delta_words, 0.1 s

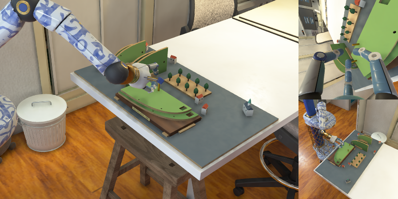R 36 732 1244, 45 49 74, -58 79 -17, 28, tips 0 -22 146, 19 11 147, -19 11 146. Base. Camera 864, 2 55 83, 100 -4 0

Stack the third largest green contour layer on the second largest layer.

R right 1 up 7 away 23 tipaway 1 cw 7 tipleft 6t500500500i500500500m499500500 B500500500
